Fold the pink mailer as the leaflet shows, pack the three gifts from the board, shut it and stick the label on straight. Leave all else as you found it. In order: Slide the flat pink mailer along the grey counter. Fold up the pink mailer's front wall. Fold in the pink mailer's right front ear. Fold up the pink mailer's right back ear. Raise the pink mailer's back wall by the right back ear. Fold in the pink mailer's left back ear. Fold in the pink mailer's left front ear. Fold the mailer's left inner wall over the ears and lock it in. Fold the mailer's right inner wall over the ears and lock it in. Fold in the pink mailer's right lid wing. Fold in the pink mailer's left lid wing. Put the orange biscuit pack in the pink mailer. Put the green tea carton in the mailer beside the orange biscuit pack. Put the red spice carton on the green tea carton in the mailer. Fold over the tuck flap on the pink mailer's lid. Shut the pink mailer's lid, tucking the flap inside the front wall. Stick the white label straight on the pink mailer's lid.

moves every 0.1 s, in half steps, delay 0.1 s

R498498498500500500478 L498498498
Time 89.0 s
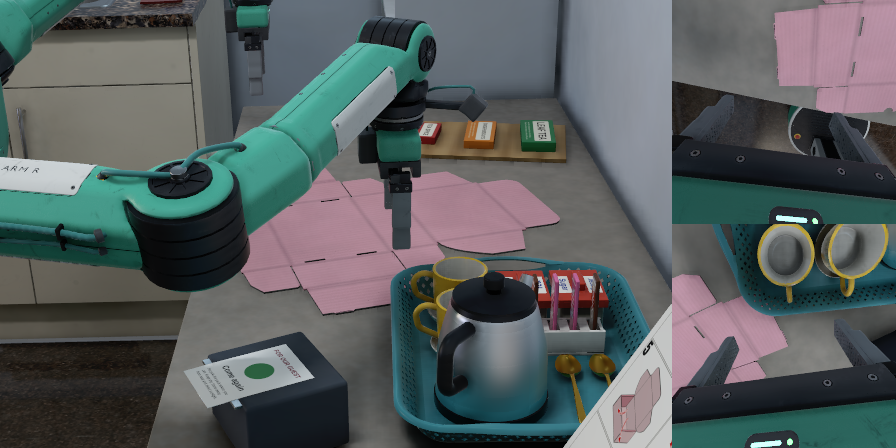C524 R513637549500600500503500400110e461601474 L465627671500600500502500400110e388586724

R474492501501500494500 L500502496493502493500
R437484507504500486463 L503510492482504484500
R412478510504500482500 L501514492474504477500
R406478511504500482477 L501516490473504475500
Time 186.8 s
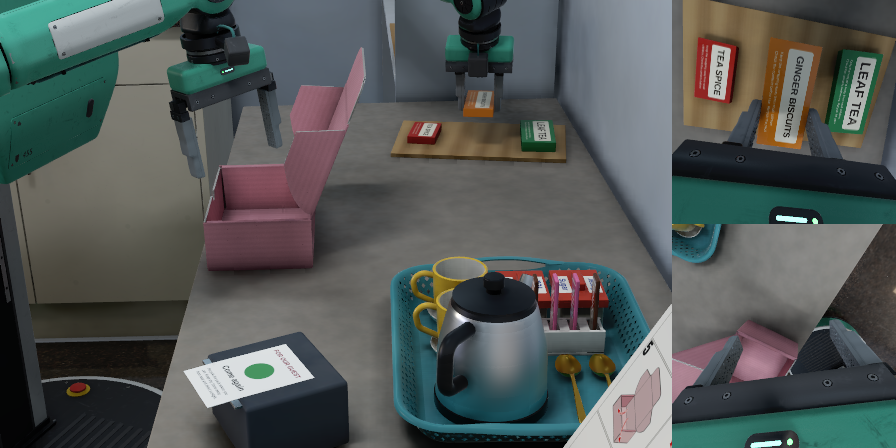C524 R467618559512599500418510444100e383579509 L556649697507597524597499477050e489578752

R549496494498528516505 L401486468487532490500e465496560
R549500492498528516500 L401488464489532491500e471496545
R549500492498528516506 L404488461489530491500
R549498494498526514500 L404488461491530493500
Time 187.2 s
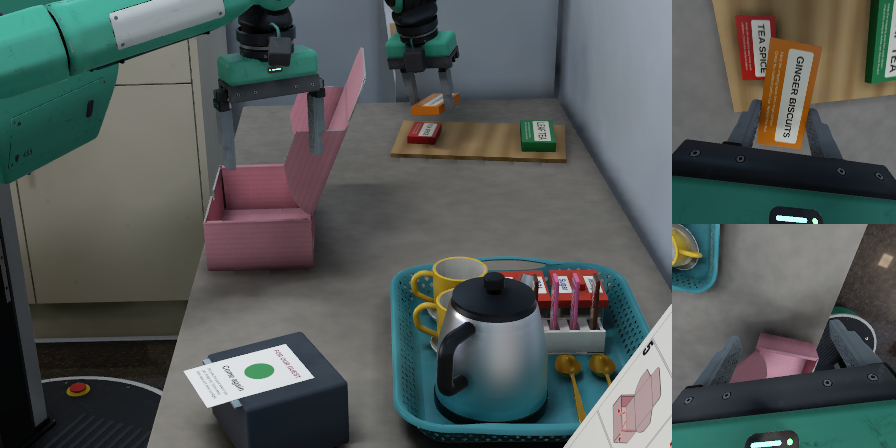C524 R478617557499600497407498463105e397576516 L535646690520597511589487455050e481577767

R549498494498526514500 L404488461494530495500
R547498493498528516500 L404488459498530498500
R547498493498528516504e560484557 L404490457500530498500e503486490
R549498494496528514500e559476565 L402494457504528500500e511478477
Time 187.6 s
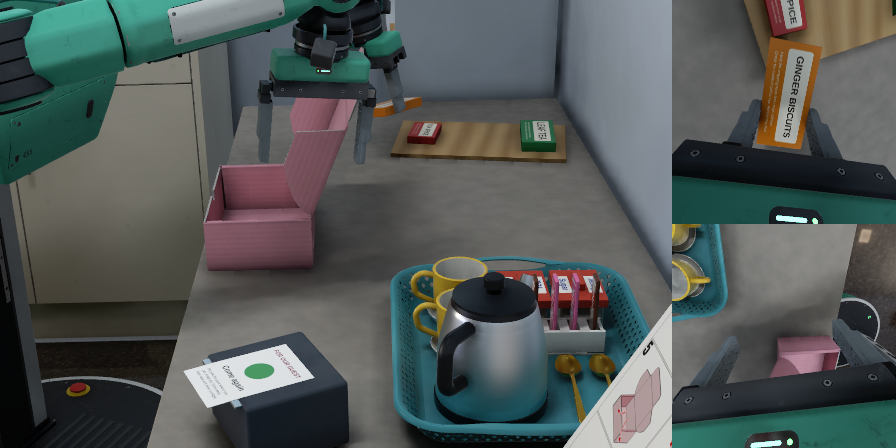C524 R490617556486599498402486483106e410575526 L515644682526597502576481437050e478578771

R545496495496526514500e557480567 L400494458506528501500e514478465
R525496497499516508500e537492545 L398494456506528501500e521474456
R506496499 L399494454508528501500
L399492452508528501500
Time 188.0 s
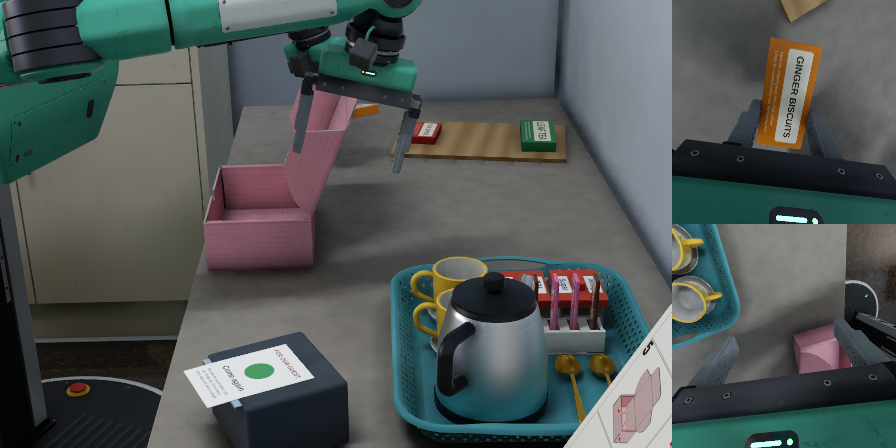C524 R499617556476597500403476501110e420571538 L493644673526597499560483422050e480572765

L399494450508528501500
L403496447508528501500e529460405
L410496443508528501500e526462392
L424496439506528501500e519468389
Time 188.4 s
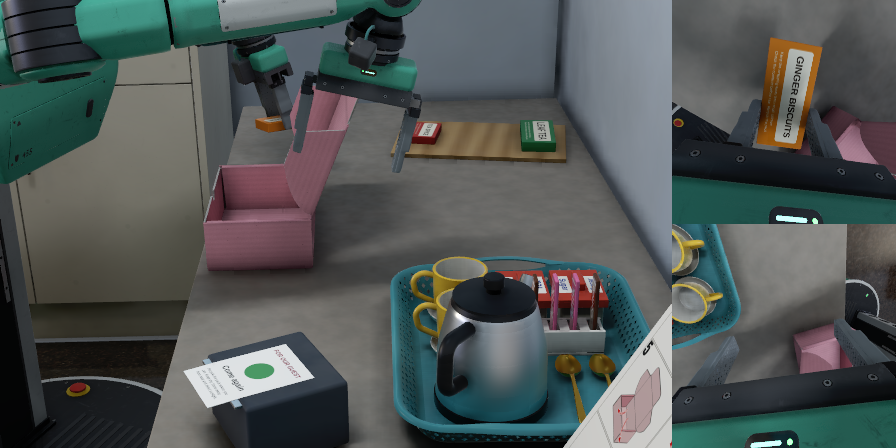C524 R499617555476597500403476501110e420571538 L472643662526597500542489410050e486565748

L441496435506526501500
L466496432506522499500
L484498426506520501500
L495500417504520500500
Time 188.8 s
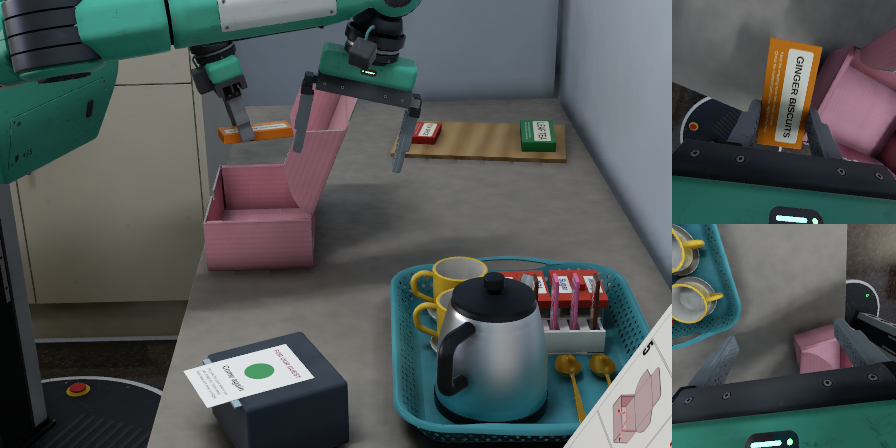C524 R499617555476597500403476501110e420571538 L459642648526597500524494403050e490558724

L501500407504520498500e502500412
L503498400504520498500e495502405
L502498394504518500500e493508407
L502500398502516500500e490512412
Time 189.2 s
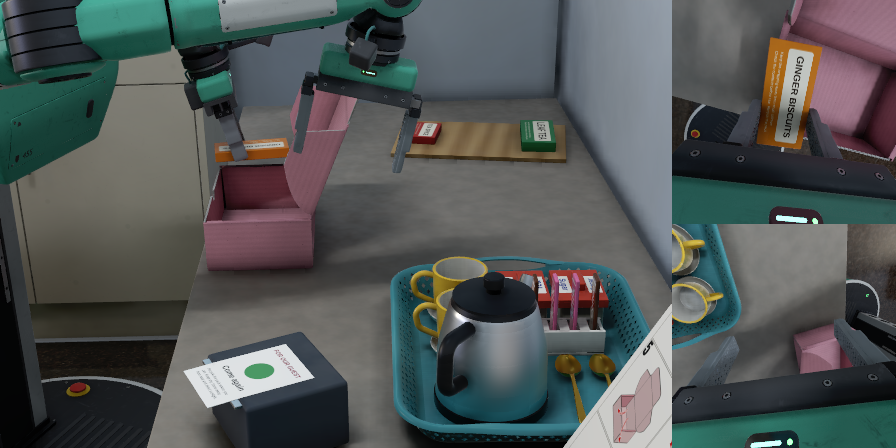C524 R499617555476597500403476501110e420571538 L459642628526597500509498400050e490558704

L503500404502512498500
R498498502 L508502416500508498500
L512508431
L526520453
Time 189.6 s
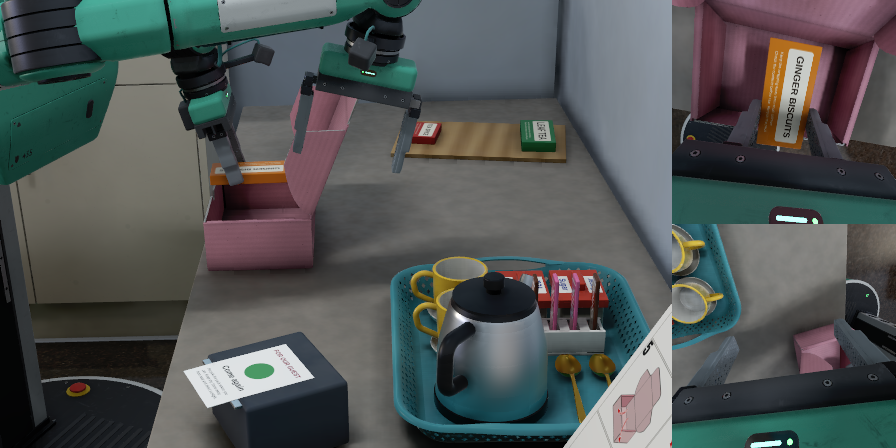C524 R499617555476597500403476501110e420571538 L460643607526597500500500400050e487561685

L533536472500500500500
L525558489e510536485
L510574499e510540485
L504568502e508538487
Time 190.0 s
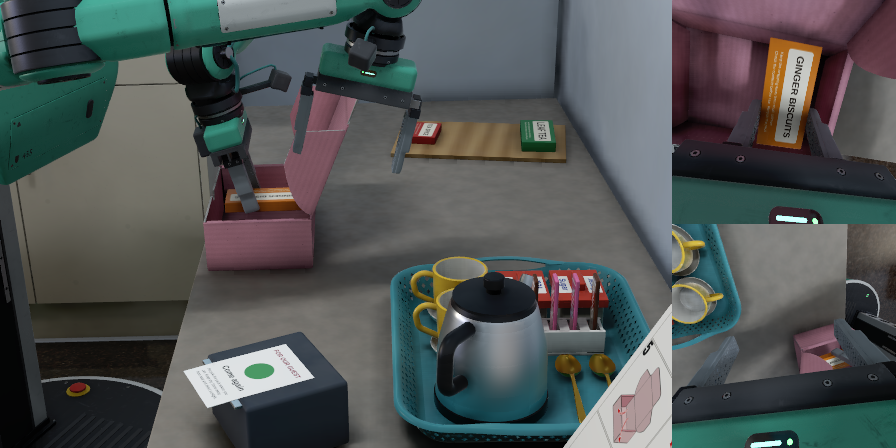C524 R499617555476597500403476501110e420571538 L465652599525597500499501400050e488567679

L500554502
L498540502
L498528504500500500514
L500514502
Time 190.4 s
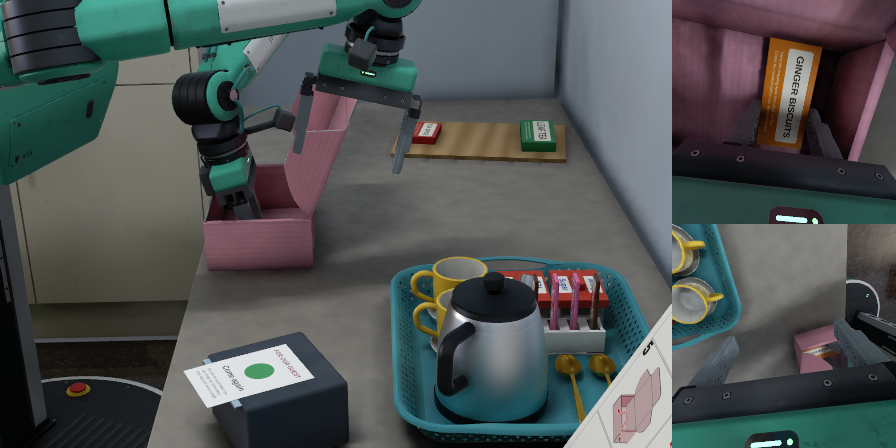C524 R499617555476597500403476501110e420571538 L466665599526597500500500400050e489574677

hold
hold
L496490502
L490454503
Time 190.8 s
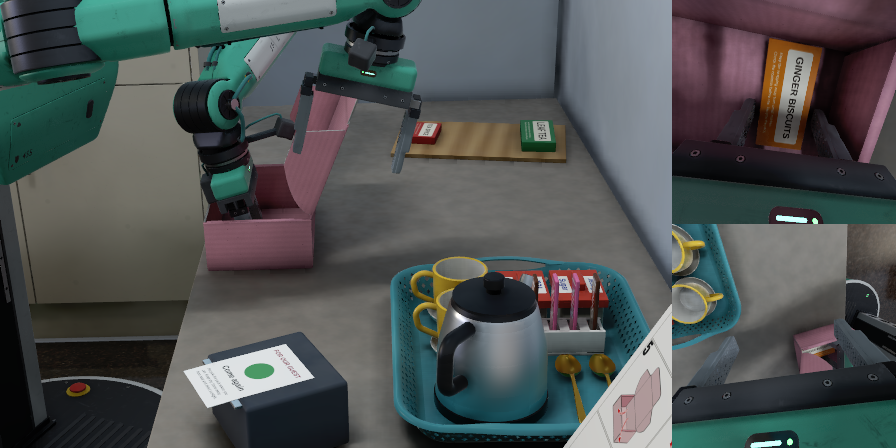C524 R499617555476597500403476501110e420571538 L466667599526597500499500400064e489575676

L485416504e492452517
L482398514e491440527
L482402530e495446540
L490434551498498500500e504464553
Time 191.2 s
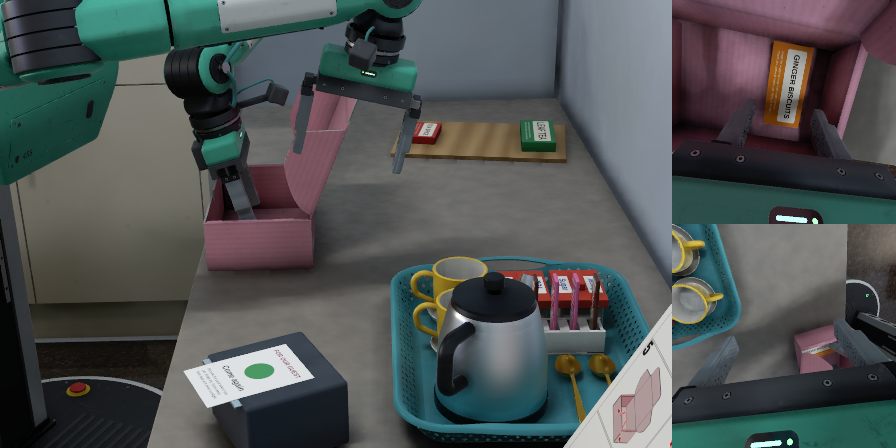C524 R499617555476597500403476501110e420571538 L463652600526597500499500400064e488566680

L496470572498496500500e511480566
L497488592498492500500e515488580
L498494606498486502500e514492590
L499496611496482502500e513494600
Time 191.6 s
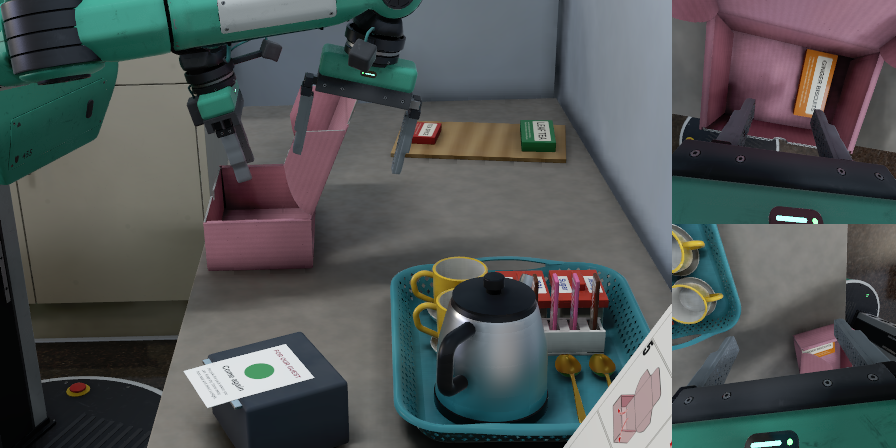C524 R499617555476597500403476501110e420571538 L462642615526597499503499400064e489560694

L499498611496480500500e508498604
L502498609496478500500e502502605
L504498601494478501500e498508608
L510498586494478501500
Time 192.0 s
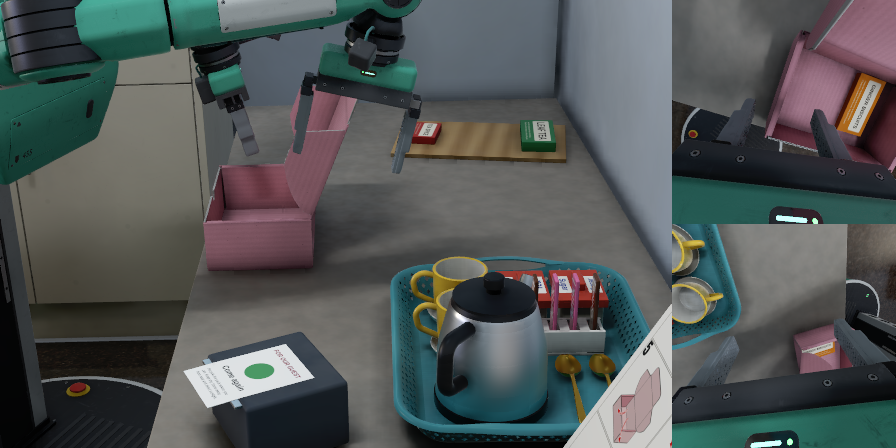C524 R499617555476597500403476501110e420571538 L463642639526597500517495402064e490559717

L518500573496476500500
L537502561496476500500
L558500555494476501500
L576500553494474501500e479530592
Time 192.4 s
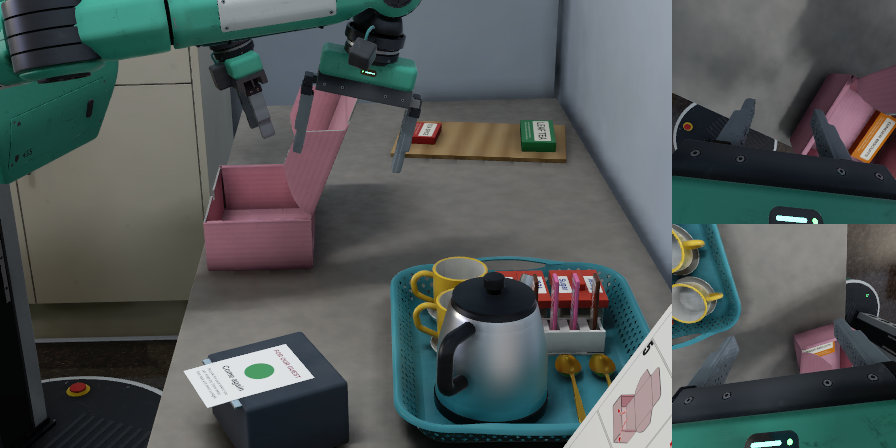C524 R499617555476597500403476501110e420571538 L468642655526597499534490406064e489562738

L589502549494472499500e478530582
L596502543494474499500e480532568
L600502540494474499500e481528556
L603502536494474499500
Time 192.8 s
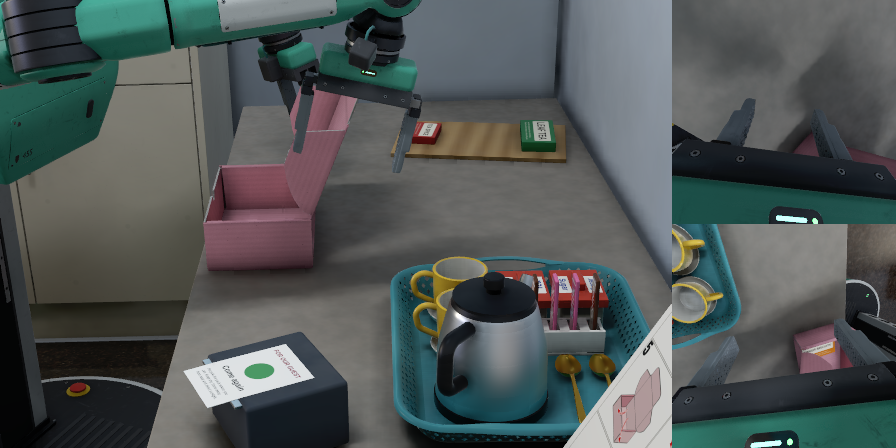C524 R499617555476597500403476501110e420571538 L487643666525597499552486416064e484569757

L603502532494476497500
L603502532494476497500
L601502532494476499500
L599502530494474499500e502510504
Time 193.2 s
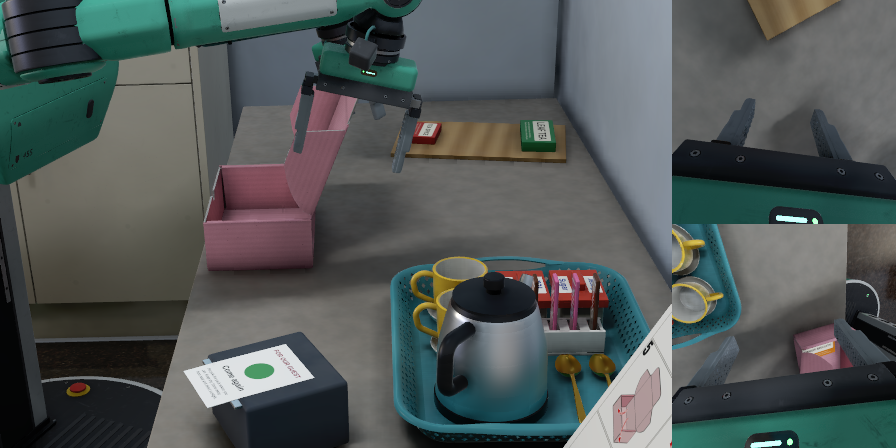C524 R499617555476597500403476501110e420571538 L511644674525597500567482428064e481575765

L595502529496474500503e507504491
L594502527500474500500e512500483
L594504527502474502506
L596504527504474502500
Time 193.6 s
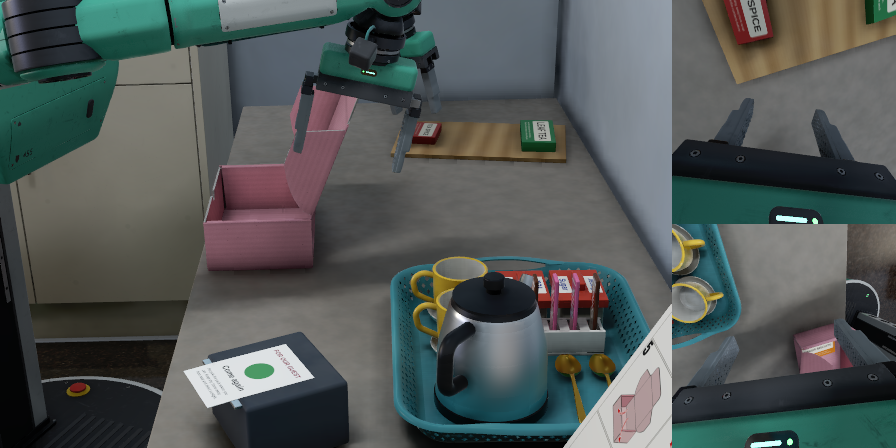C524 R499617555476597500403476501110e420571538 L532645681524597502580481443067e482576765

L596504527506474505504
L596504525509472505500
L594504523511472507505e537504422
L596504521511472507500e539508410
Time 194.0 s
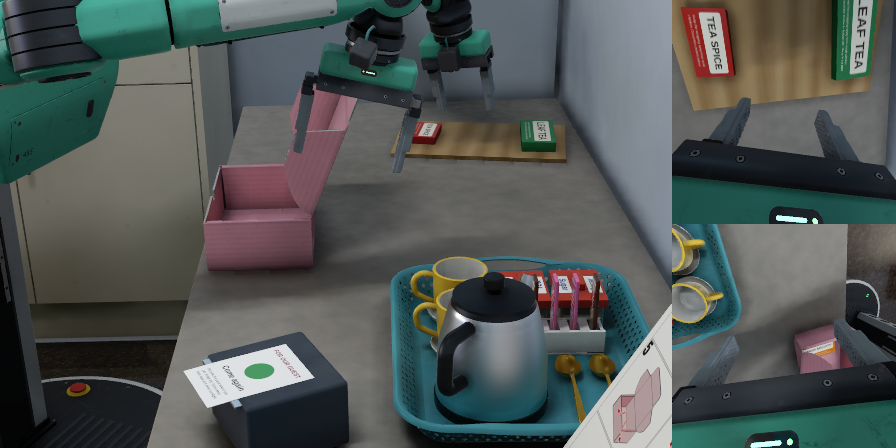C524 R499617555476597500403476501110e420571538 L554647687518598511591487460074e487578756

L596504521511472507505e540516396
L587504516511476507500e537522388
L575502511511480507500
L558498507509484505500
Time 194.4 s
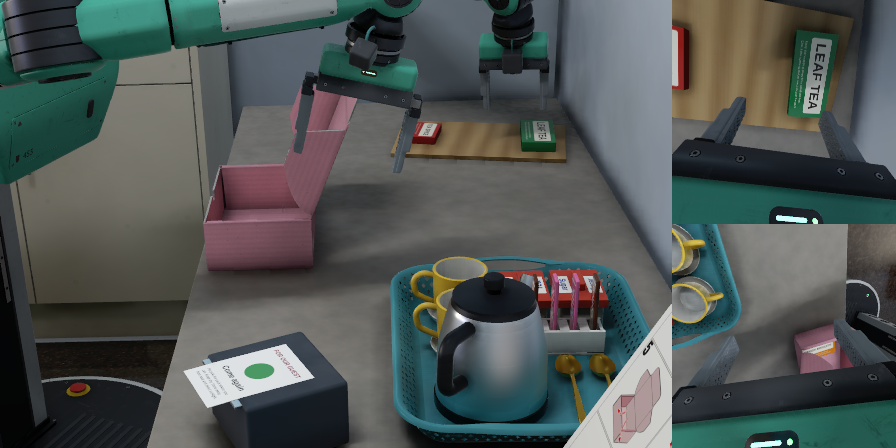C524 R499617555476597500403476501110e420571538 L575648692508597521598497479084e495580736

L528498499
L504496496502498498500
hold
hold
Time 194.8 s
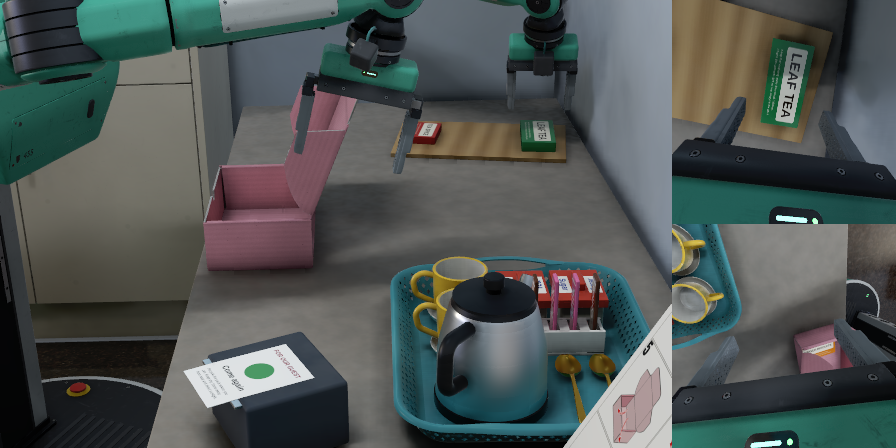C524 R499617555476597500403476501110e420571538 L583649693503597525599500487084e498585723

L496498498500500500500
hold
R496500498
hold
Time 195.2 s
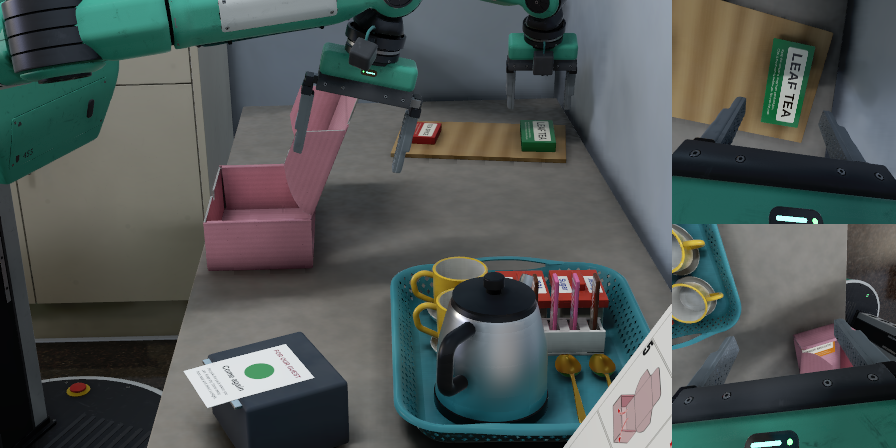C524 R499617555476597500403476501110e420571538 L583649693503597526599500487084e498585723

hold
hold
L502528502500502500500
L506556505
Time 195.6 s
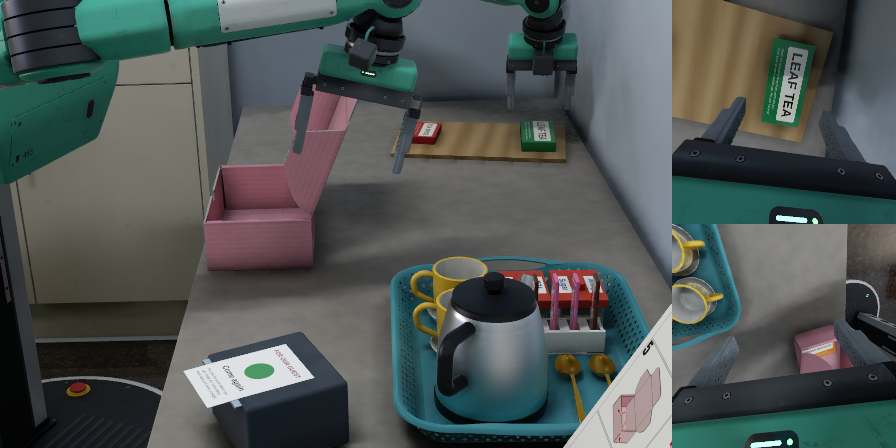C524 R499617555476597500403476501110e420571538 L583649693504597525599500487084e498585723

L503562506500502500500
L499548506
L497534506
L496526504
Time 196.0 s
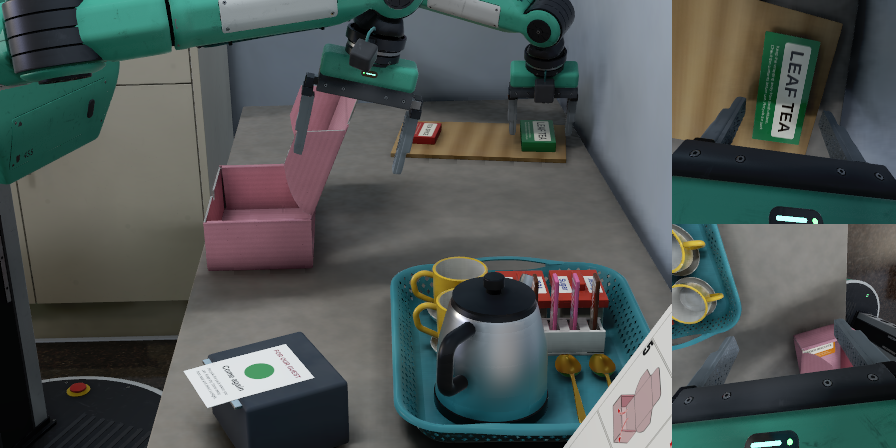C524 R499617555476597500403476501110e420571538 L585662695503597525599500485084e499592722

R496498500 L496514502
hold
hold
L496496500500500500496
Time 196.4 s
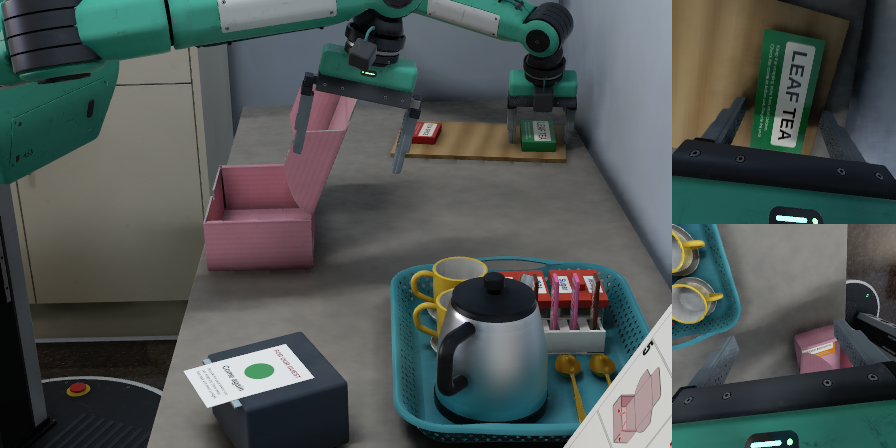C524 R499617555476597500403476501110e420571538 L585665695504597525599500485084e499594722

hold
L498496500500500500496
L498496500500500500496
L496496500500500500496
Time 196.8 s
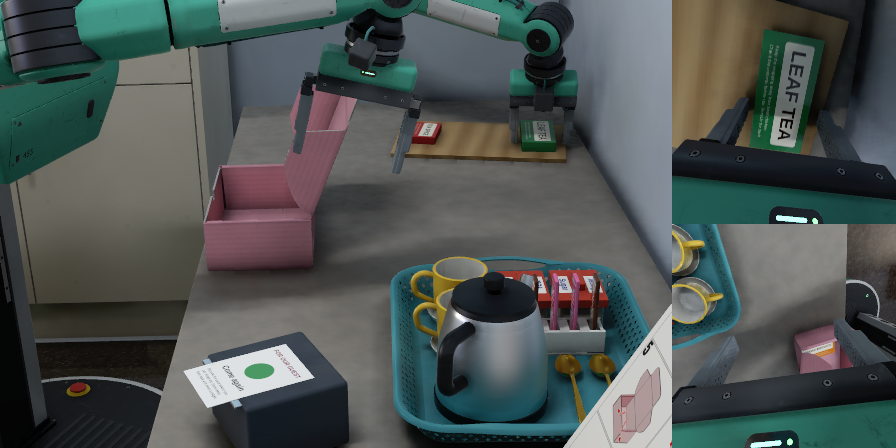C524 R499617555476597500403476501110e420571538 L585665695503597525599500486076e499594722

L494498499500500498496
L496498500500500498496
L498496502500500500496
L496496500500500500496
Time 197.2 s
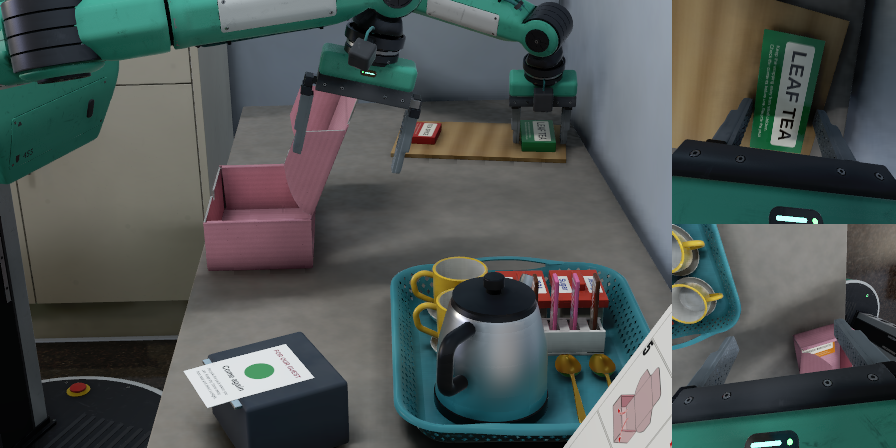C524 R499617555476597500403476501110e420571538 L585665695504597525599500485068e499594722

L496496500500500500496
L496496500500500500496
L496498500500500500496
L496498500500500500496
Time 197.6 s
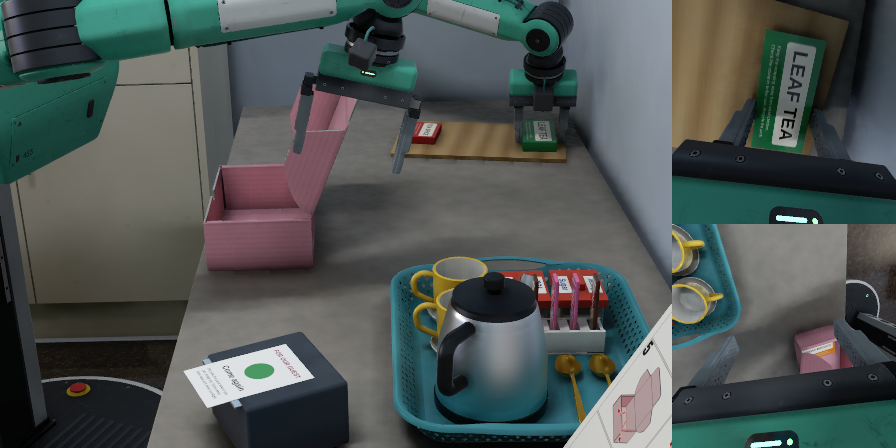C524 R499617555476597500403476501110e420571538 L585665695504597525599500485060e499594722

L496498500500500500496
L496496500500500500496
hold
L496494500500500500496
L496474498
L497452494e500478482
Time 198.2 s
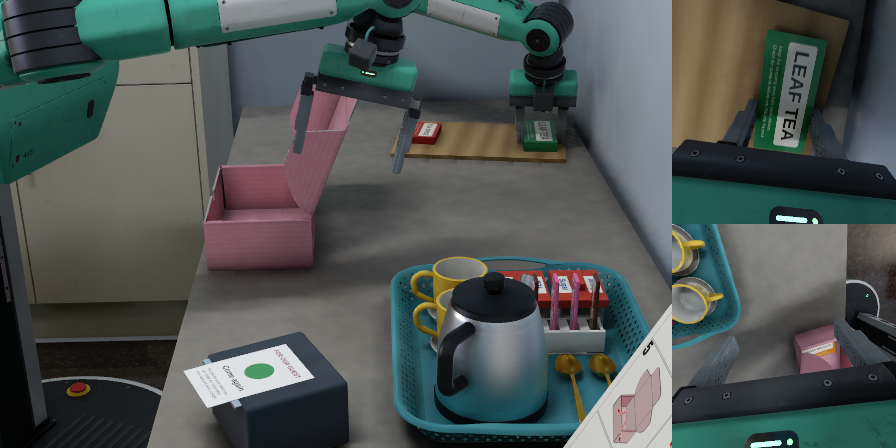C524 R499617555476597500403476501110e420571538 L585665695503597525599500485057e499594722

L495428489
L493418487
L493446491
L496480498
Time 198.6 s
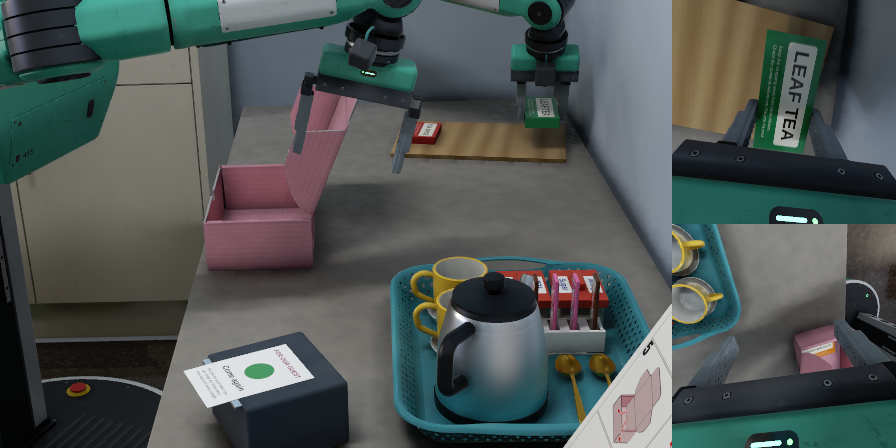C524 R499617555476597500403476501110e420571538 L584652693504597525599500485057e498587721

hold
hold
hold
hold
